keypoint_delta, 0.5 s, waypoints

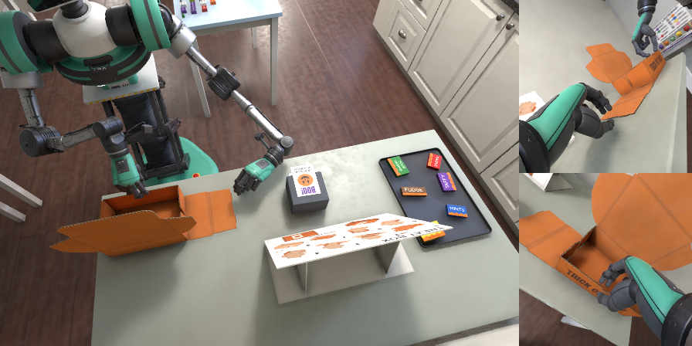R -412 835 453, 2 100 -2, 29 -2 -96, 17, tips 15 31 124, 23 63 126, 6 63 125, -10 40 66, -21 39 59. L -96 894 471, -52 67 -53, 46 74 49, 16, tips 15 -31 124, 24 -62 125, 6 -63 125, -10 -40 66, -21 -39 60. Base. Camera 927, -3 86 52, 100 4 0

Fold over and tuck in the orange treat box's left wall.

R500532496501500496499500504t499500500i500500499m500498499r500500499l501500500 L500494506498497498502503502t500499500i500500500m500500500r500500500l500500501 B500500500
